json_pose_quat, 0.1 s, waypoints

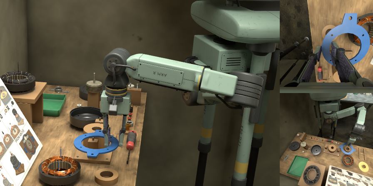R 587 174 125, 0 1 -100, 93 -37 -1, 27. Base. Camera 946 1387 768, -31 -88 -36, -95 31 6
{"arm": {"position": [0.587, 0.174, 0.125], "rotation": [0.006, -0.829, -0.560, -0.003], "gripper": 0.027}, "base": [0.000, 0.000, 0.000]}

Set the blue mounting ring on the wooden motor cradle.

{"arm": {"position": [0.562, 0.075, 0.128], "rotation": [-0.002, -0.828, -0.560, 0.000], "gripper": 0.000}}
